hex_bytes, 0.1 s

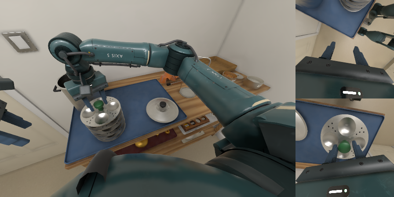R -197 293 263, 0 100 0, -73 0 -68, 45. L -375 282 138, 13 99 9, 59 0 -81, 58. Base. Camera 480, 0 70 71, 100 0 0

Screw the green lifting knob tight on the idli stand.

7F97F77FF80E81656C973800800800800800800797800800800
